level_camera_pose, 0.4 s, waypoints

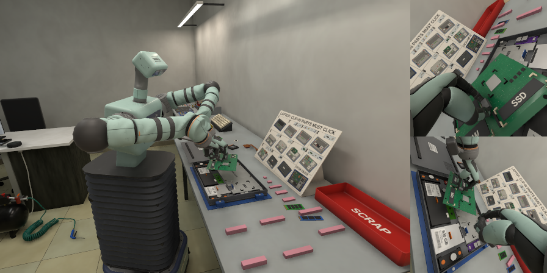R 12 371 767, 0 100 0, 70 0 71, 0, tips 28 66 80, 24 92 102, 5 34 53. L 61 445 981, 0 100 0, -99 0 17, 6, tips 13 -26 104, 13 -50 105, 5 -38 53. Base. Camera 534, -1 32 95, 100 3 0
R503593442500600500570500571000t500500500i500500500m500500500 L515611495500600500401500517006t500500500i500500500m500500500 B500500500

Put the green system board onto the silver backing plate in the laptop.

R503593441500600500570500571000 L515611495500600500401500517000t505473489i505523489 B516427586
